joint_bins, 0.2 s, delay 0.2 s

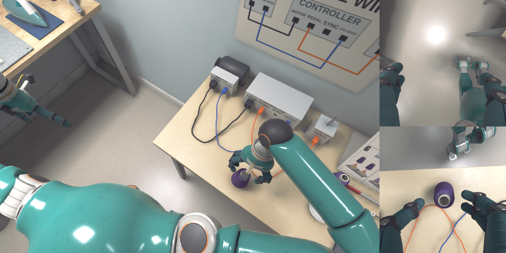R joints 122 118 -75 134 122 -96 -22, 304 -339 139, -17 6 -98, 38 93 -1, 62, tips 0 -40 146, 12 39 147, -12 39 147. L joints 38 109 37 125 -48 112 -31, 304 318 247, 0 0 -100, 0 -100 0, 126, tips 0 75 145, 12 -74 147, -12 -74 147. Torso joints 338. Base. Camera 127 -234 807, 40 15 -90, 24 -97 -6

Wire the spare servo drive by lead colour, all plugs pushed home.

121 129 123 133 119 139 127 92 128 132 127 128 125 127 128 125 127 128 128 128 128 128 128 128 255 128 128 128 128 128 128 128 128 128 128 128 128 128
